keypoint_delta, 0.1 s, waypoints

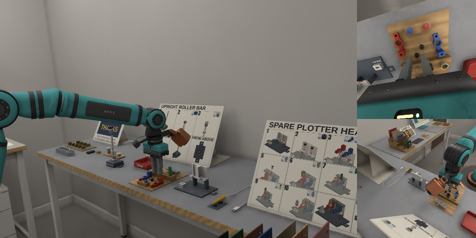R -122 443 1261, 0 100 0, -70 0 71, 23. Camera 491, -1 18 98, 100 8 0

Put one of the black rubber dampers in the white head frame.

R502518501
